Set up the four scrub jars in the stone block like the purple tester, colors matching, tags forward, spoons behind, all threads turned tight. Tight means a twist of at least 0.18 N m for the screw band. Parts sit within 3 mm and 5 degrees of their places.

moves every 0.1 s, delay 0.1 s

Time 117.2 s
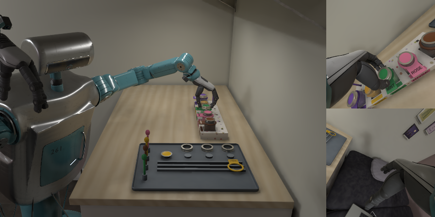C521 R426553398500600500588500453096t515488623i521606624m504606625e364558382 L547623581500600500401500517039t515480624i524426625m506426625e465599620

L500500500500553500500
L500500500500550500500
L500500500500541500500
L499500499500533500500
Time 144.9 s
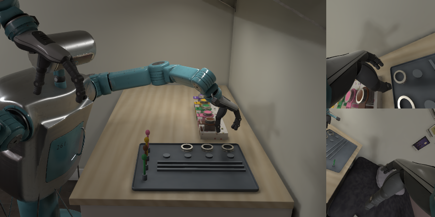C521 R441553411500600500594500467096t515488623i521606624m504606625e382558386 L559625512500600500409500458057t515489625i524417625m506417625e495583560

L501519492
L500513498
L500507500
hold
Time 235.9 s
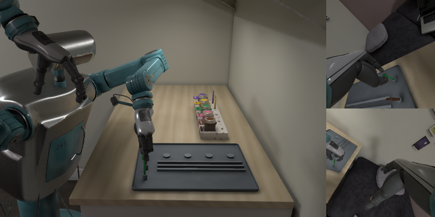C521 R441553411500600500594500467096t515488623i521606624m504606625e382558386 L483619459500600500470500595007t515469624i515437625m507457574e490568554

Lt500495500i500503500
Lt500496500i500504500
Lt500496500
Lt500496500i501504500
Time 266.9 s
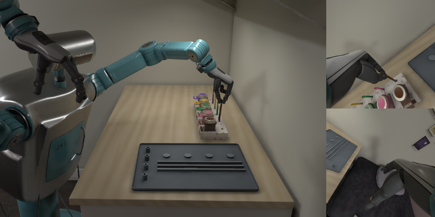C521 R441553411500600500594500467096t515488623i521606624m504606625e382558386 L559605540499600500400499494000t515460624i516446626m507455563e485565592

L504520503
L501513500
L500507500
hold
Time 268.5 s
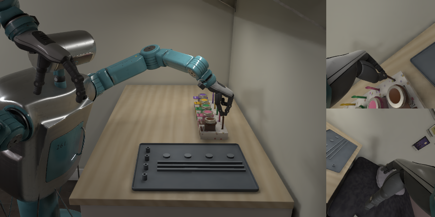C521 R441553411500600500594500467096t515488623i521606624m504606625e382558386 L560618541505600501400505492000t516460625i516446626m507455563e486570594

L500505500
L500502500
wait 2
Lt500494498i501506498
Lt500501500i500501500
Li500499500
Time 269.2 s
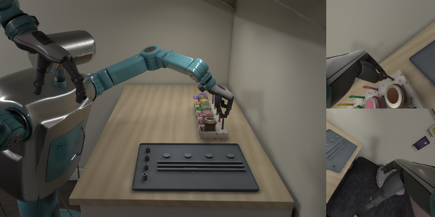C521 R441553411500600500594500467096t515488623i521606624m504606625e382558386 L560619541505600501400505492000t516461625i516445626m507455563e486570594

Lt500502500i500499500
Lt501502500i500498500
Lt501503500i500497500
Lt500507499i499493499m500502503
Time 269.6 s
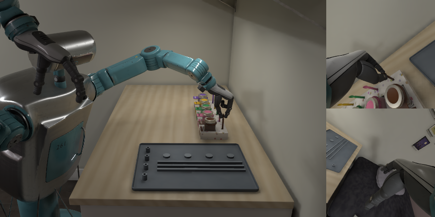C521 R441553411500600500594500467096t515488623i521606624m504606625e382558386 L560619541505600501400505492000t516463625i516444626m507455563e486570594

Lt499505499i499494499m500501503
Lt499503500m500501507
Li500499500
hold
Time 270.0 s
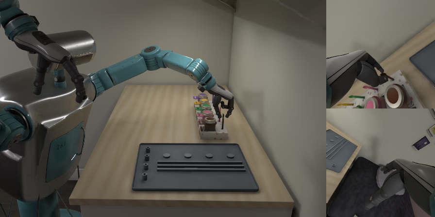C521 R441553411500600500594500467096t515488623i521606624m504606625e382558386 L560619541505600501400505492006t515468624i515438625m507456569e486570594

Lm499500502
Lm499500502
Lm500500502
Lm500500502
L500497500m500500502
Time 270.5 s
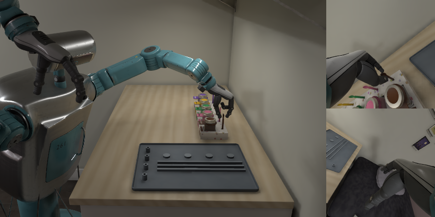C521 R441553411500600500594500467096t515488623i521606624m504606625e382558386 L560619541505600501400505492006t515468625i516438625m506457572e486570594

L500491500m500500502
L499483500t500505500i499495500
L498477500t500511500i499489500
L492474500t500516500i500484500e494487501
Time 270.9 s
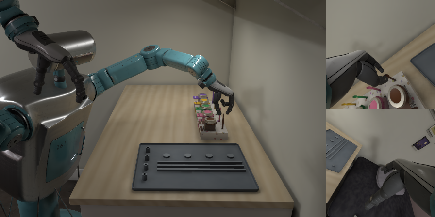C521 R441553411500600500594500467096t515488623i521606624m504606625e382558386 L560613541505600501400505492012t515472625i515434625m506457574e485568594

L482475500t500518500i500482500e490484506
L473477501t500518500i500482500e490489511
L468483502
L471487501
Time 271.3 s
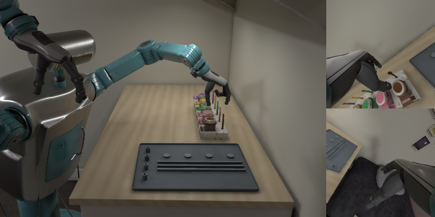C521 R441553411500600500594500467096t515488623i521606624m504606625e382558386 L550603541505600501400505492044t515493625i515412626m506457574e481564599

L478491501e496502509
L487494500
L493498501
L496498500
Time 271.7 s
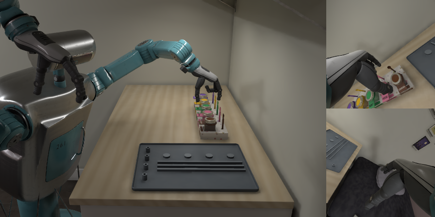C521 R441553411500600500594500467096t515488623i521606624m504606625e382558386 L543601541505600501400505492047t515496625i515411625m506457574e479564602

hold
hold
hold
hold
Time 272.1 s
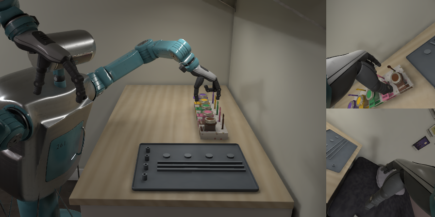C521 R441553411500600500594500467096t515488623i521606624m504606625e382558386 L543600541505600501400505492047t515496625i515411625m506457574e479564602

hold
hold
hold
hold
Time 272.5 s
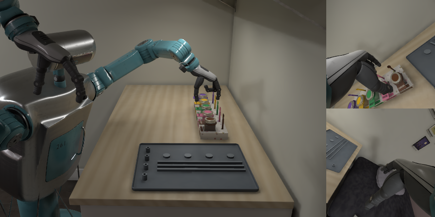C521 R441553411500600500594500467096t515488623i521606624m504606625e382558386 L543600541505600501400505492047t515496625i515411625m506457574e479564602

hold
hold
hold
hold
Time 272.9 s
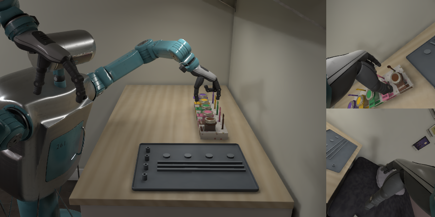C521 R441553411500600500594500467096t515488623i521606624m504606625e382558386 L543600541505600501400505492047t515496625i515411625m506457574e479564602

done
